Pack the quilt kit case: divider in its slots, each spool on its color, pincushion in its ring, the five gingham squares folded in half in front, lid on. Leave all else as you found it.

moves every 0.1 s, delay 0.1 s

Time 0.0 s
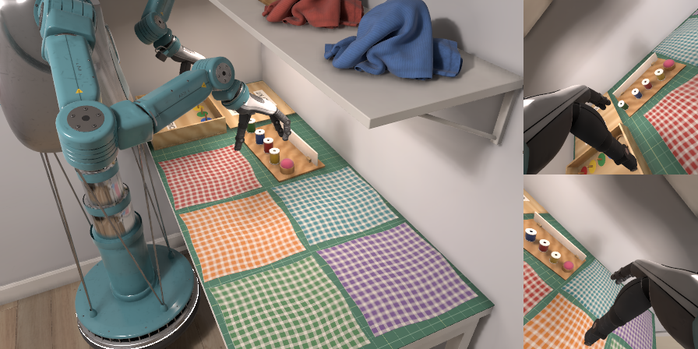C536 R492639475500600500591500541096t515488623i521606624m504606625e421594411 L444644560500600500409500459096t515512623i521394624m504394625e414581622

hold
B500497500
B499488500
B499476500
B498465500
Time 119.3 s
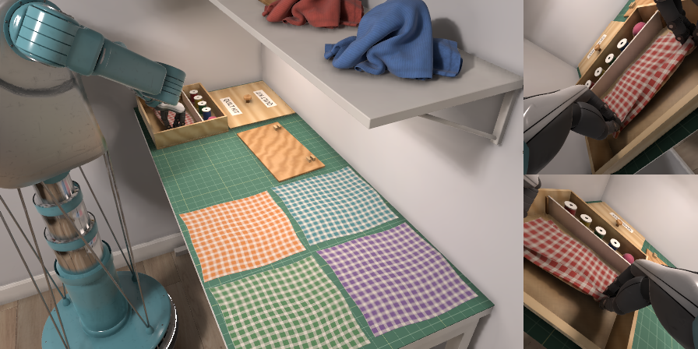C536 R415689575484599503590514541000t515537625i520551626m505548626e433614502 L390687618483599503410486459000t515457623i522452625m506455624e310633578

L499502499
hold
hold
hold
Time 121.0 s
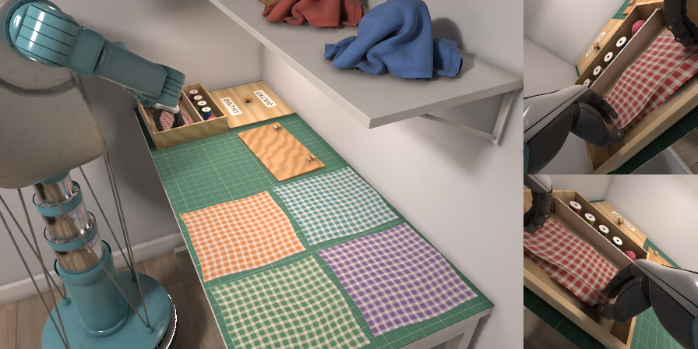C536 R411686573483598503590514541023t515528624i521566625m504565625e434614501 L390685618482598503410485459022t515472625i521434625m504435625e311632579

R499480500 L500483500
R500479500 L500482500
R500481500 L500483500
R500486500 L500487500
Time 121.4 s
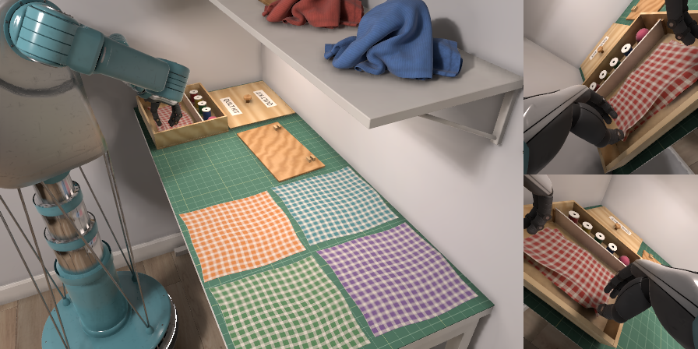C536 R411678573483598504590514541023t515528624i521566625m504565625e437611502 L391677618482598503410485459022t515472625i521434625m504435625e311631581

R500492500 L500492500
R500496500 L500496500
hold
hold
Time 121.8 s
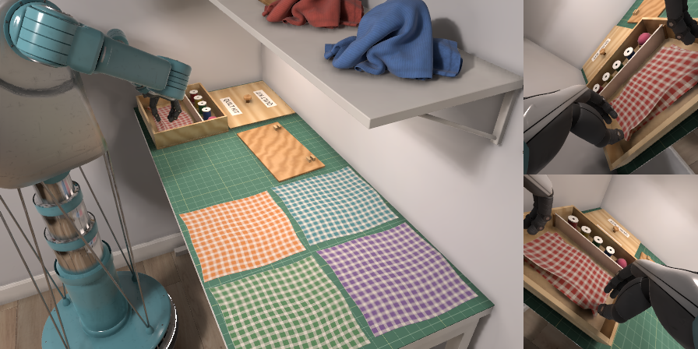C536 R411675573483598503590515541023t515528624i521566625m504565625e438610502 L390675618482598503410485459022t515472625i521434625m504435625e311631581

hold
B500498500
B498493500
B496486500
B493479500
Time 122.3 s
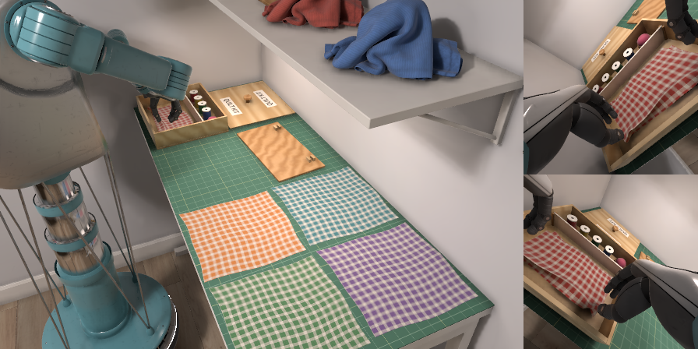C536 R412676571483598503590515541023t515528624i521566625m504565625e439610500 L392675616482598502410485459022t515472625i521434625m504435625e312631579

B491472500
B489466500
B488460501
B486454501
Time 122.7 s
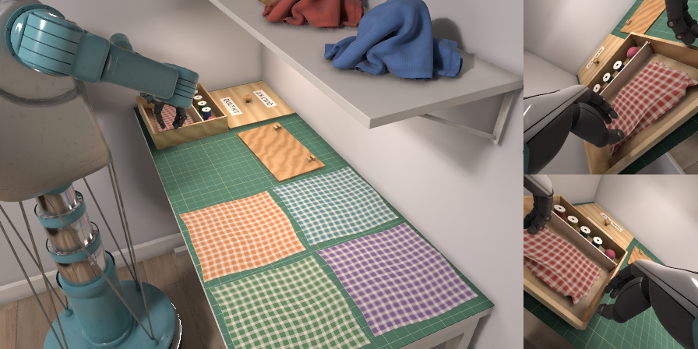C536 R419675557483598503590515541023t515528624i521566625m504565625e446610486 L399675602482598503410485459022t515472625i521434625m504435625e319631565

B485449501
B483444500
B482440500
B481438501
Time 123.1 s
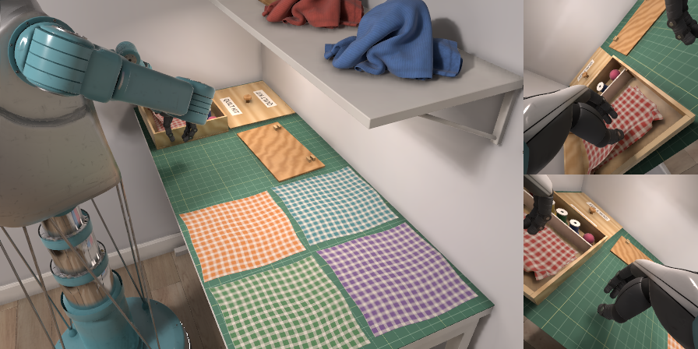C536 R431675535483598503590515542023t515528624i521566625m504565625e458610464 L411675580482598503410485459022t515472625i521434625m504435625e331631543

B480436501
B479434501
B479432500
B480432500
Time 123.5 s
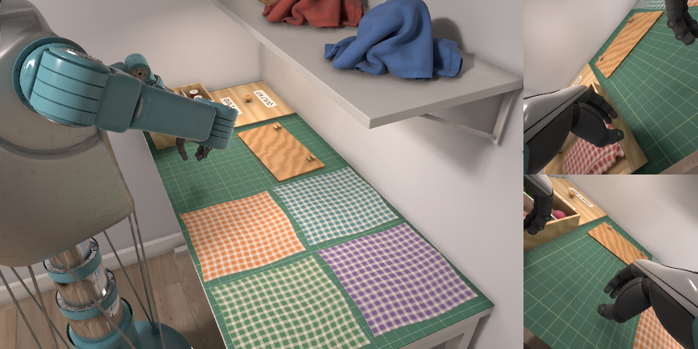C536 R445675508483598503590515542023t515528624i521566625m504565625e472610437 L424675553482598503410485458022t515472625i521434625m504435625e345631516

B480433501
B480435501
B480437501
B481439500
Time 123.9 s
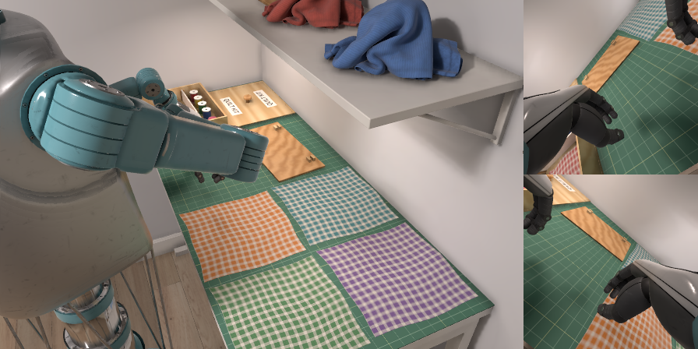C536 R459675481483598503590515542023t515528624i521566625m504565625e486610410 L438675526482598503410485458022t515472625i521434625m504435625e359631489

B483443500
B484448501
B485453501
B487458500
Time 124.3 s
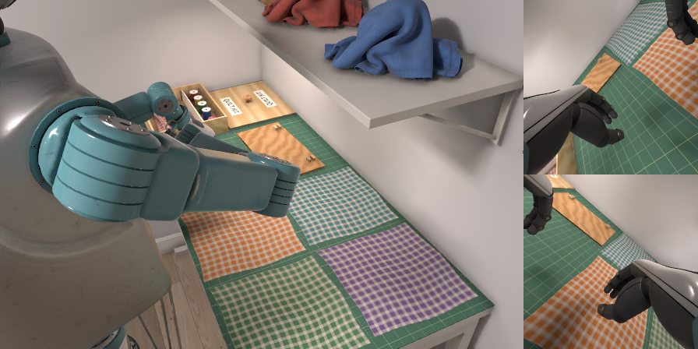C536 R470675460482598503590515542023t515528624i521566625m504565625e498610389 L450675505482598503411485458022t515472625i521434625m504435625e370631467

B489463500
B491469500
B493477500
B495484500
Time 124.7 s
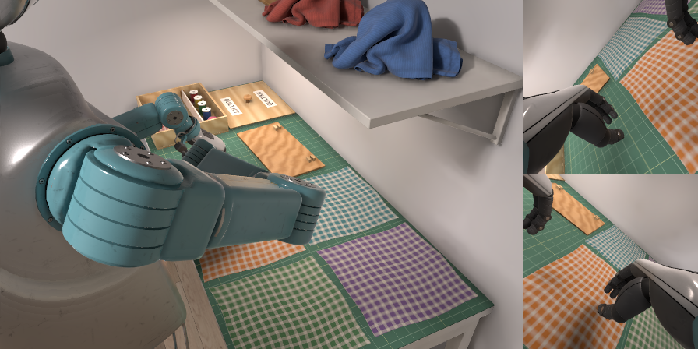C536 R477675447482598503590515542023t515528624i521566625m504565625e505610376 L457675492482598503411485458022t515472625i521434625m504435625e377631454

B497491501
hold
hold
R503504496500501498500t500498500i500502500m500502500 L503504497500501498500m500499500
